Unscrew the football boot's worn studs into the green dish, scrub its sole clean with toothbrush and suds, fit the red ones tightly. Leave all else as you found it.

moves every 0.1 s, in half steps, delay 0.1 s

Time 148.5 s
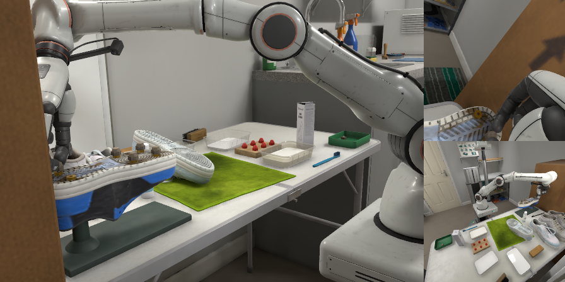C514 R433551419499600497496497400002t525549655i526581657m509563590r486561580l468560573e532497447

Rm500500501r500500501l501499501
R503496499t499502499m500499502r500499502
R503492499500498500500m500499503l501499502
R503488499r500499502
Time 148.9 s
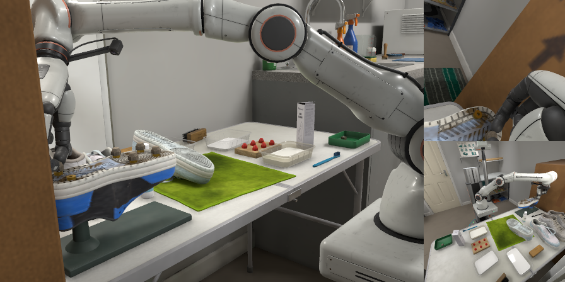C514 R433551419500600497496497400002t524549654i526581657m509563591r486560581l469559574e531498447

R505474503500502500500i500497499m500500502
R511452509500504500500
R520446517500508500500
R533468530500514500500
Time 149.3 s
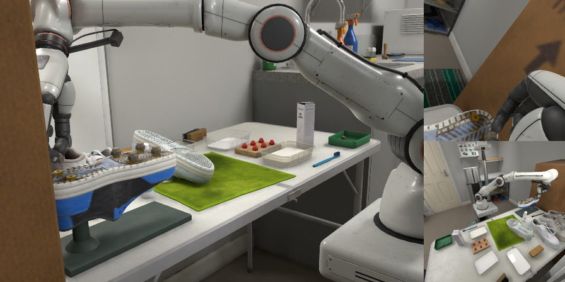C514 R434544420500600497495497400002t524549654i526581657m509563593r486560583l469558575e534495447

R543490538500518500500
R548498544500522500500
R557498553500526500500t501504499i501495498
R569496563500530500500m500500499r500501499l501500499
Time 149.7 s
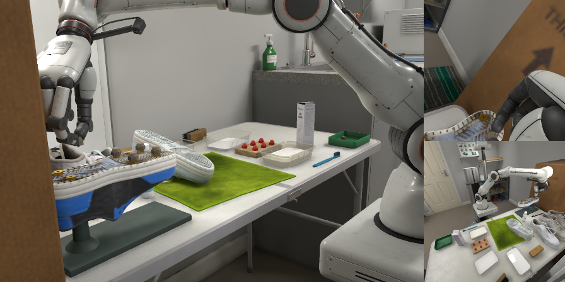C514 R443542428499600497480497402002t524549654i526581657m509563593r486560583l469558575e550479450

R579496574502534501500t501506498i501494497m500501498r500501498
R587498581503538499500i501494497m500501497r499501498l500501498
R592498587501542498500t500507497i501493497r499501498
R592498587501542498500
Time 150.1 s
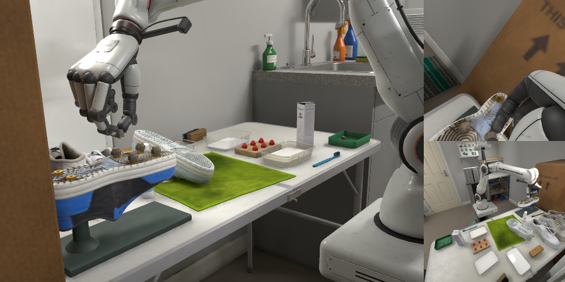C514 R458542443498600498457497410002t524549655i526581657m509564591r486560581l469559574e568468451

R594500588502542497500t501507497m500500499
R595500586502542497500
R594500588502542497500
R592498587504540498500
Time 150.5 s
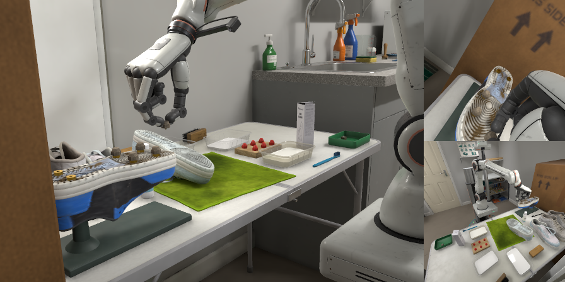C514 R478542462497600498430496429002t524549655i526580657m509564589r485561580l469559573e591461448

R592500587504540498500
R592500587502540497500
R591500588502542497500
R590498587502542497500
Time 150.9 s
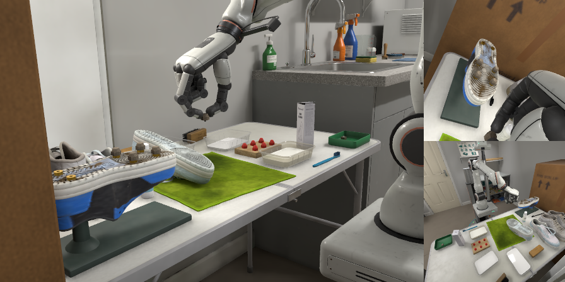C514 R498542481496600499411496454002t524549655i526580657m509564589r485561580l469559573e607460439

R591498588503542495500
R591500588501540494500
R591500588501540494500
R589500589502542497500
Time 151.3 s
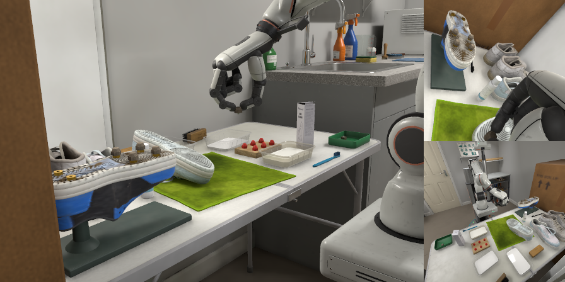C514 R518542500497600499401497485002t524549655i526580657m509564589r485561580l469559573e613461429

R590500590502542497500
R592500591503542495500
R590498590501542494500
R590498587500542496500
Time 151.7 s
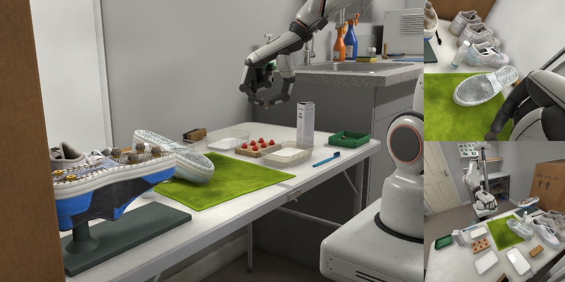C514 R538542519497600500402497517002t524549655i526580657m509564589r485561580l469559573e611462424

R589500589502542497500
R590500590503542495500
R592500591501542494500
R592500591500542496500
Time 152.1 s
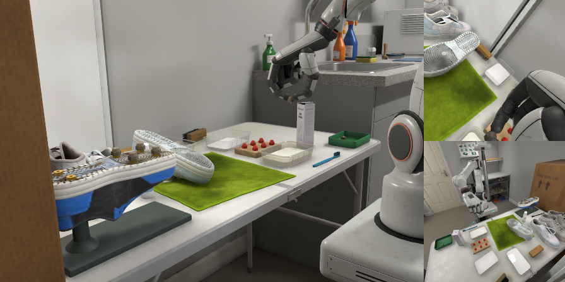C514 R558542537498600500412498548002t524549655i526580657m509564589r485561580l469559573e606462426

R592500591502542497500
R592500591502542497500
R590500590502542497500
R589500592502544497500
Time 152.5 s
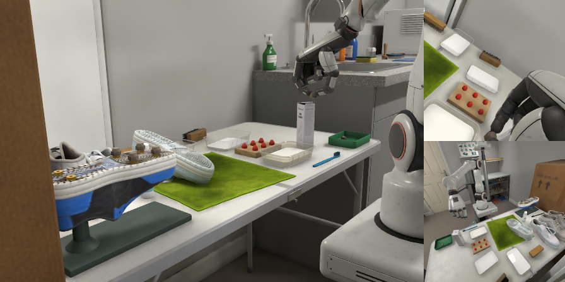C514 R579543556498600500432499573002t524549655i526580657m509564589r485561580l469559573e604460434

R589500592502544497500
R590500590502542497500
R592500591500542496500
R589500589500542496500
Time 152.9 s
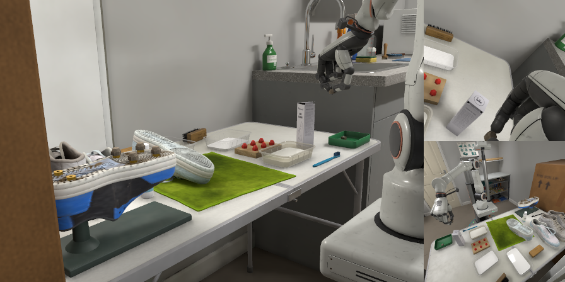C514 R599543576499600500459500591002t524549655i526580657m509564589r485561580l469559573e605460447

R581512582503538495500
R570530570503532495500
R545546549502522497500
R523556528504512498500
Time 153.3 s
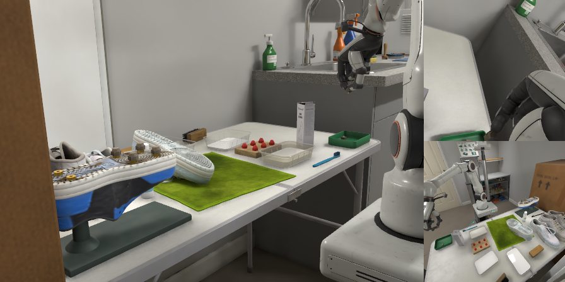C514 R618547594499600499488501599002t524549655i526580657m509564589r485561580l469559573e608463464

R505558510
R501558503502502497500
R497552501
R497548501t501505498i501495497r500501499
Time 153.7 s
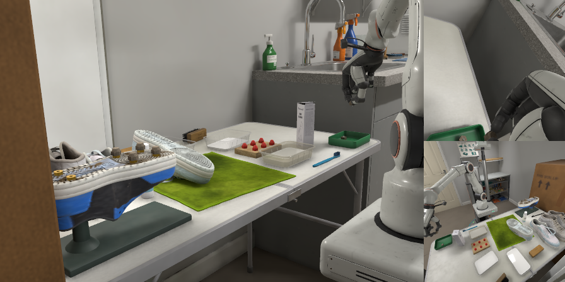C514 R620558596500600500492500600002t524549655i526580657m509564589r485561580l469559573e609464467

R498532499i501496497
R498514499t501504498i501497498m500499502r500499501l501499501
Rm500499503r500499502
Rr500499502l501499502
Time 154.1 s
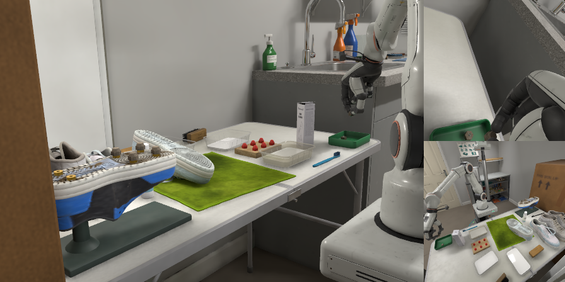C514 R620565596501600500492500600002t524549655i526581657m509564590r486561580l469559573e609465469

Rm500500502r500500502
hold
R499498497m500500501r500500501l501500501
R498498496
hold
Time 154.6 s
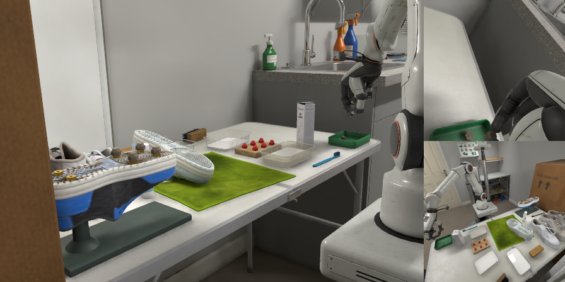C514 R620565596501600500492500600001t524549654i526581657m509563593r486560583l469558575e609465469

hold
hold
R518524509
R534548521
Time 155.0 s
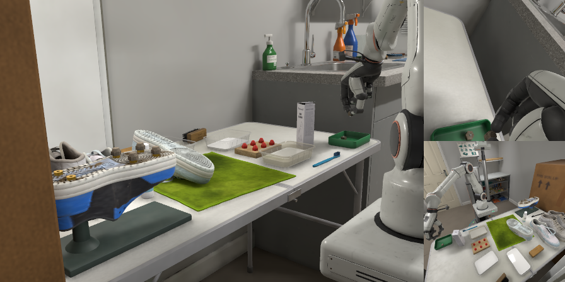C514 R620566596501600500492500600001t524549654i526581657m509563593r486560583l469558576e609464468

R538564523i500496498
R530564516502500501500t501505498i500495498m500500499r500500498l500500499
R516556508m500501498r500501497l500501498
R506542501t501506498i501494497m500501497l500501498
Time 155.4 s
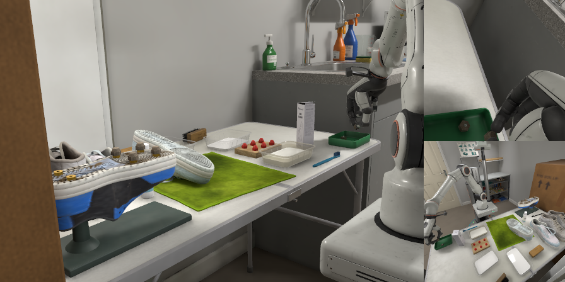C514 R627580601500600500492500600001t524549654i526581657m509563592r486560582l469558575e613468478

R500522500t501507497i501493496l500501498
Rt501506498i501494497m500500498r499501498
R499498497t501504498i501496498
R499498497i501497498m500500501r500500501l501499501
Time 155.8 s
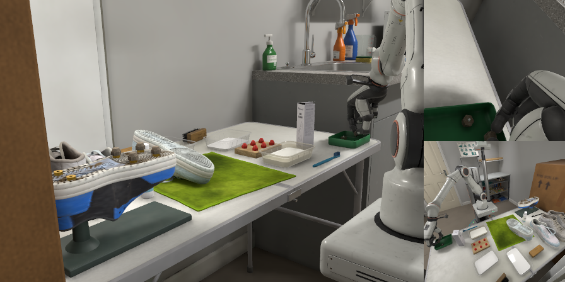C514 R627584601500600500492500600002t524549655i526581657m509564589r486561580l468560572e614470481

Rt501503499i501497499
Rt500501500i500499500m500500501r500499500l500500501
Rt500499500i499500500m500500499r500500499l500501499
Rt500498500i500502500l500501499
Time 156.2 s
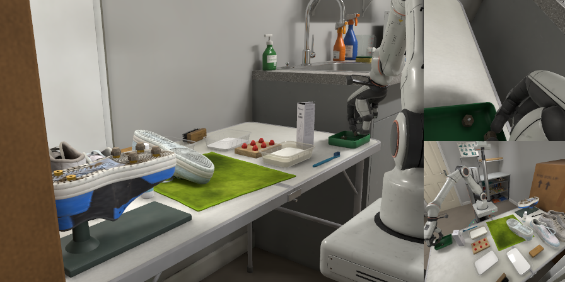C514 R627584601500600500492500600002t524549655i526581657m509564590r486560580l468559573e613470480

Rt500497500i500503500
Rt500496500i499506500m500499502r500500502l500499502
Ri499506499m500499508r500500505
Rt500499500m500499508r500498505l501498504
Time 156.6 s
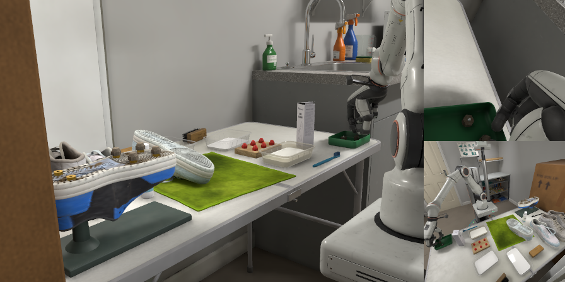C514 R627584601500600500492500600008t524545655i525586657m509563591r486561581l468559574e613470480

Rm500500509r500495506l502497508
Rm500499508r500497506
Rm500499505r500498505l500501504
Ri500499500m499500503l500500503
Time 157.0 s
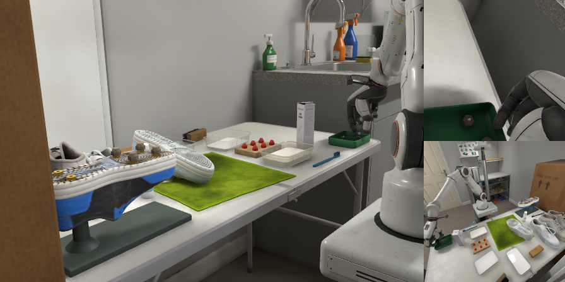C514 R627584601500600500492500600009t524545655i525589657m509561603r486556590l469556582e613470480

Rm499500502r500500503
hold
Rr500501502
Rl501500501
hold
R498492499
R498466499
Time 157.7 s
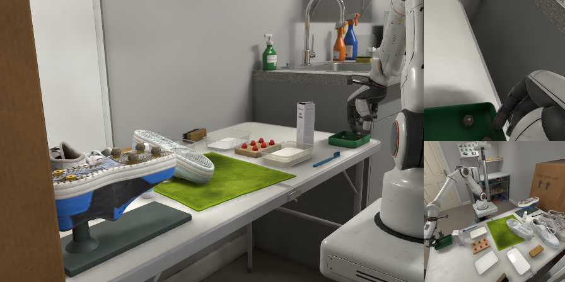C514 R627584601500600500492500600009t524545655i525589657m509561605r486557594l470556585e613470480

R499438497
R501418498
R501410498
R500404500
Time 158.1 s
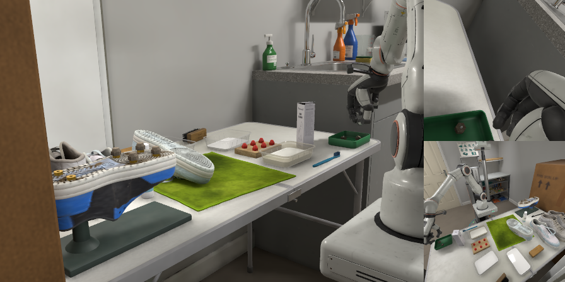C514 R627573601500600501492499600009t524545655i525589657m509561605r486557594l470556585e612467476

R498406499
R497408498
R492406498
R471410494495498501500
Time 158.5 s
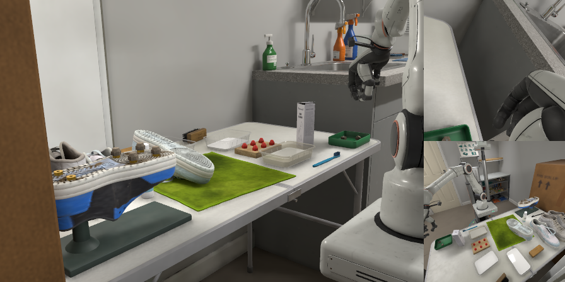C514 R627550601501600501492499600009t524545655i525589657m509561605r486557594l470556585e611465469

R443418489492496502500
R413450485489496503500
R390482480487494502500
R378502477485494502500
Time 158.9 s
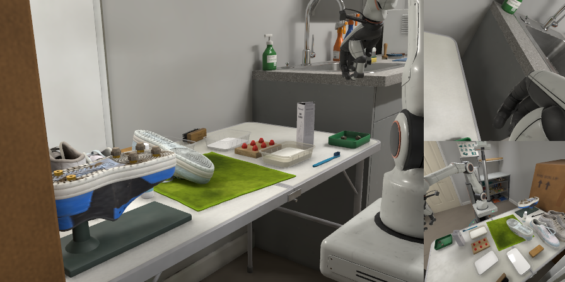C514 R613536598499600495490505599009t524545655i525589657m509561605r486557594l470556585e607464467

R377510472485494502500
R375514466485494502500
R377512460486494501500
R380510455487494499500
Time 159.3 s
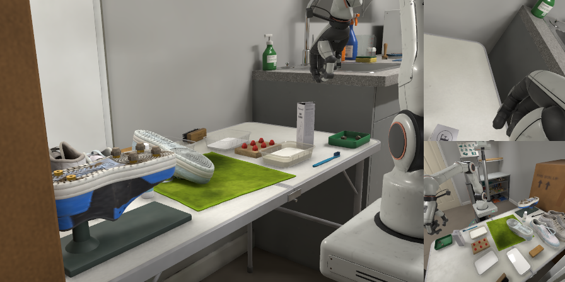C514 R589538592499599485486515598009t524545655i525589657m509561605r486557594l470556585e603464467

R380510451487496499500
R383510445487498499500
R389508440488498497500
R391506433489498495500
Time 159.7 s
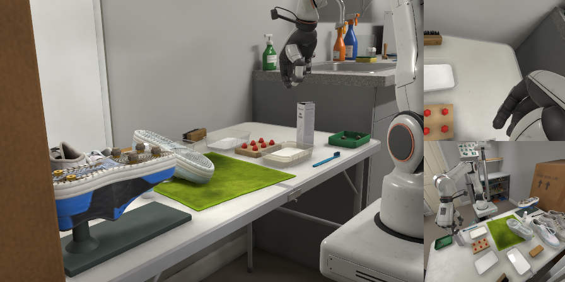C514 R560541580502597474484525595009t524545655i525589657m509561605r486557594l470556585e596464466

R393506430490498494500
R398506426492498493500
R399506420492500493500
R402504415495500492500
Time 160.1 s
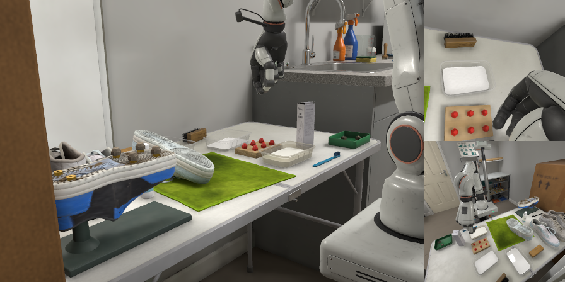C514 R539542567507595469484531594009t524545655i525589657m509561605r486557594l470556585e592464464

R408502413496500491500
R410500405498502492500
R414500403501502491500
R419500399502502492500
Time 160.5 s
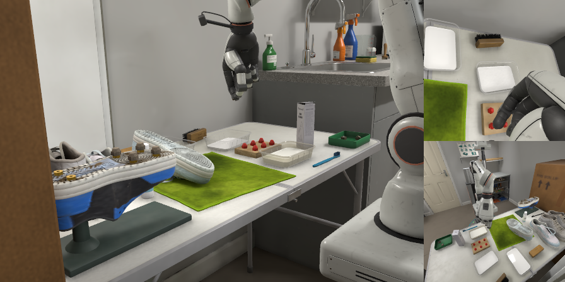C514 R518543547513594467488534593009t524545655i525589657m509561605r486557594l470556585e587464461

R423498395503502490500
R430496392505504491500
R432494388509504494500
R438494387512504496500
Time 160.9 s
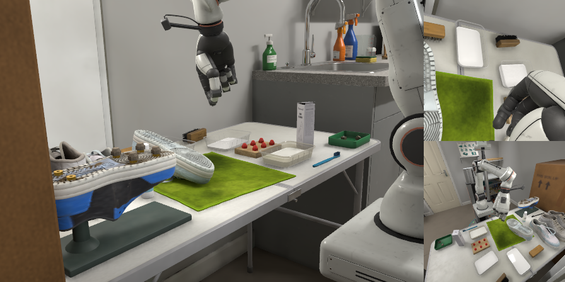C514 R499543522519594472493530595009t524545655i525588657m509561605r486557594l470556585e582464454

R444492384513504498500
R450488378514504499500
R456486380516504500500
R461486376517504503500
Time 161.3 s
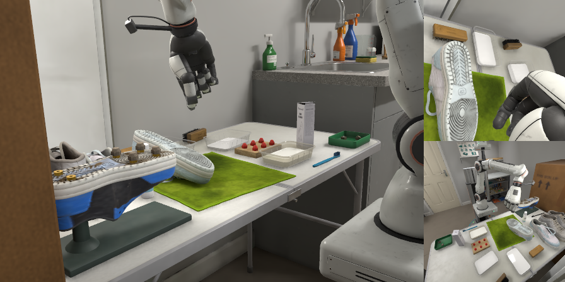C514 R488541500520596482497519598009t524545655i525588657m509561605r486557594l470556585e580464449

R465484373517502506500
R472480373517502510500
R479480373518504513500
R486478372518502516500
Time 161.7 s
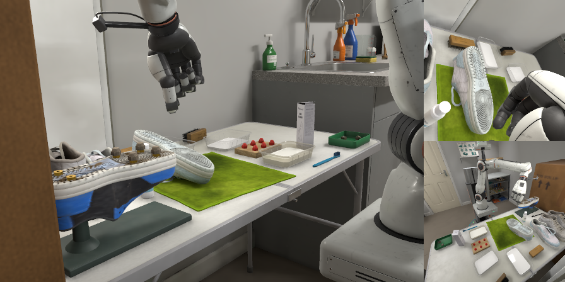C514 R479538473515599497499504600009t524545655i525588657m509561605r486557594l470556585e578464442

R489480376517502518500
R494500403514502516500
R497524432510500511500
R499540467501500505500
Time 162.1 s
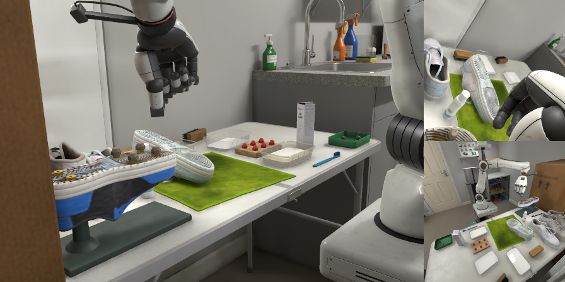C514 R475535448502599512501488599009t524545655i525588657m509561605r486557594l470556585e578464434

R501540491
R502524504
R502508504498500499500
hold
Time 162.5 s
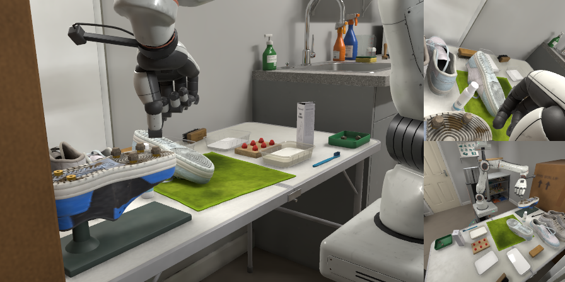C514 R475542444500599513502487599009t524545655i525588657m509561605r486557594l470556585e577465433

R501498503
hold
hold
R503498502
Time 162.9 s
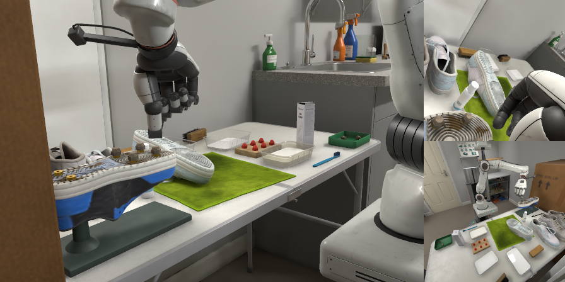C514 R475542444500599513502487599009t524545655i525588657m509561605r486557594l470556585e577465433

hold
R503498502
hold
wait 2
R496520502
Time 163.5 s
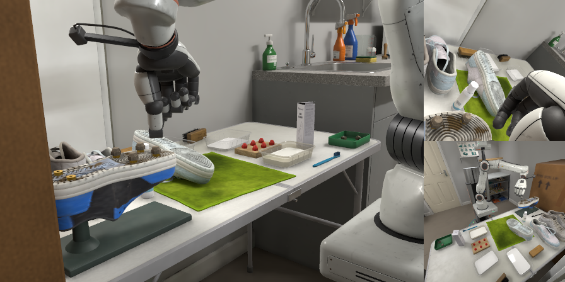C514 R475542444500599513502487599009t524545655i525588657m509561605r486557594l470556585e577465433

R492538502
R495544501
R500532500
R502516501
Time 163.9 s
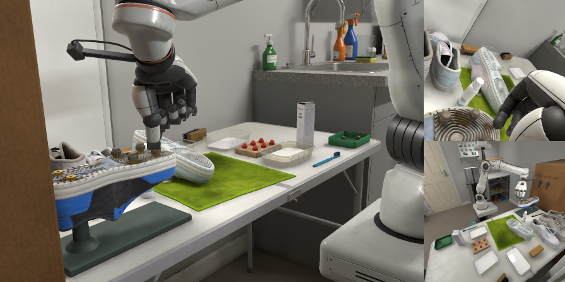C514 R474550444501599513502487599009t524545655i525588657m509561605r486557594l470556585e574466432

R502504501
hold
hold
Rt500505500i500495500
hold
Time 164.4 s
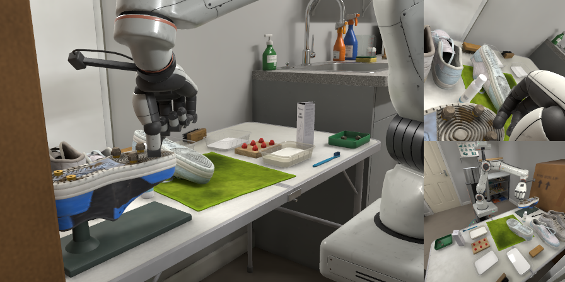C514 R474551444500599513502487599007t524546655i525588657m509561605r486557594l470556585e574466432

Rt500504500i501494500
Rt500498500i501494500
Ri501494500
Ri500494500
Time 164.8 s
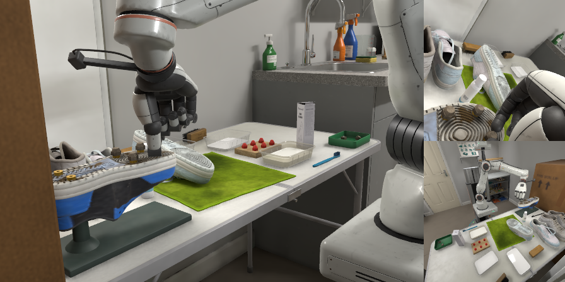C514 R474551444500599513502487599002t524548655i526582657m508561605r486557594l470556585e574466432

Rt501505498i501495497m500501500r500500499l500500499
Rt502516493i503486491m500501497r500501496l500500497
Rt503525487i505477484m500500495r500500496l501500496
Rt503527486i505474482r500500496l501501496
Rt503528485i505473481m500500495r500500496l501501496
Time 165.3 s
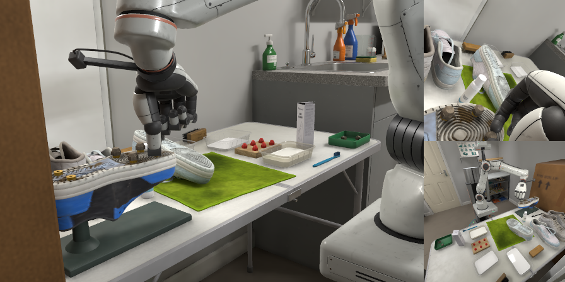C514 R474551444500599513502487599002t524548654i526581658m509562601r486557590l470556581e574466432

Rm500500496r500500496l501501497
Rt504528485m500500496r500501496l500501497
Rm500500496r499501496l500501497
Rm500500496r499501496l500501497
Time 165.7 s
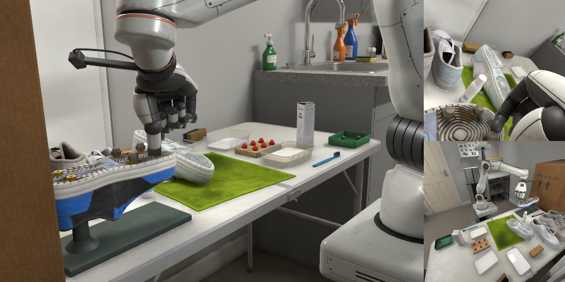C514 R474551444500599513501487599001t525548655i526581658m509562596r486557585l470557577e574466432

Rm501500496r500501496l500501497
R502500501500492500500m500501496l500501497
R502500501500478500500r500502498l500501498
R502500501500468500500m500502498r499502499
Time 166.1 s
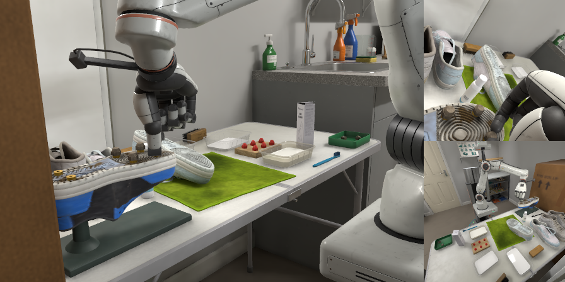C514 R474551444500599513499487599001t525549655i526581658m509562591r486559581l469559573e575465433

R501500503500462500500
R499500502500458500500
R499500502500458500500
R499500502499458502500
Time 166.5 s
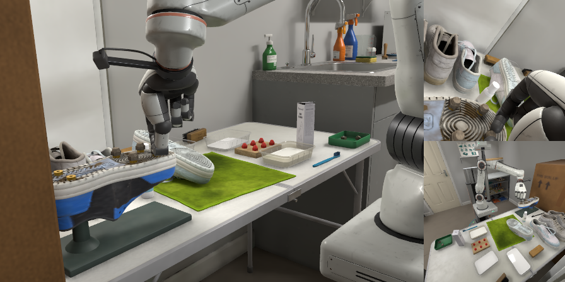C514 R474551444497599512472487595002t528549655i526581658m509564589r486560580l469560573e585462436

R499500502499456502500
R499500502500454500500
R497500501500450500500
R499500502499442502500
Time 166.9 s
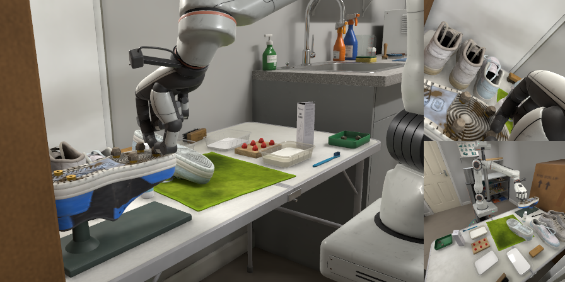C514 R474551445493599510442488581002t527549655i526581658m509564589r486560580l469560573e596460439

R499502502499434502500
R500502500500436500500t500527485i506472481r500501499
R500502500500442500500
R501502498499454502500
